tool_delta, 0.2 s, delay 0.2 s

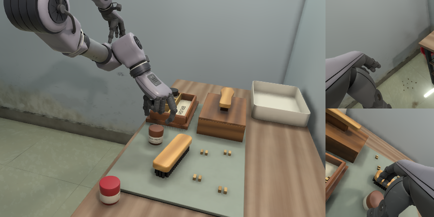R 11 384 773, 0 100 1, 88 0 -47, 62, tips 15 8 125, 24 85 125, 5 85 125, -11 40 66, -27 38 59. L -197 261 1293, 0 100 0, -35 0 -94, 96, tips 15 12 123, 26 -105 124, 5 -106 125, -16 -106 122, -40 -102 103. Base. Camera 479, 3 42 91, 100 -7 0

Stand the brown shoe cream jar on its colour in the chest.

R483505510499500506501t500500500i500500500m500500500r500500500l500500500 L500500500500500500500 B500500500
